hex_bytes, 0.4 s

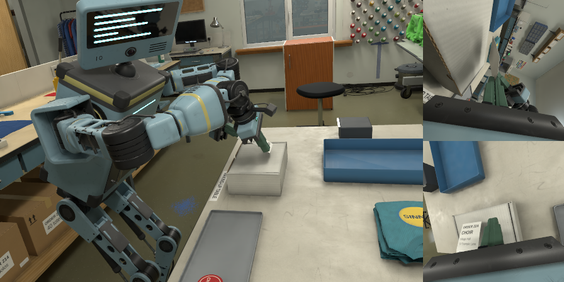R 110 414 962, 41 89 22, -25 34 -91, 0. L 46 410 1081, 65 23 -73, 26 -96 -7, 0. Base. Camera 1412, -4 36 93, 99 12 0

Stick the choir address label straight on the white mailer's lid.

7CC6C68DC800800800FFF80576282F7FE80E7FCFFF800800800
